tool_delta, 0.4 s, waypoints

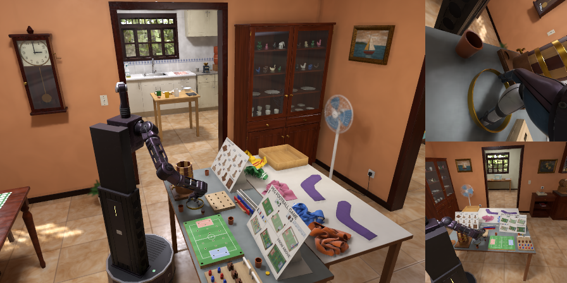R -135 1115 1606, 15 98 15, -75 2 66, 81, tips 12 -3 105, 19 99 99, 3 101 104, -8 33 55, -18 33 50. Base. Camera 1127, -1 38 93, 100 2 0

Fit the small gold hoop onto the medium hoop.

R499500496499500499500t501483494i501505497m499508496r500500500l500499499 B500500500
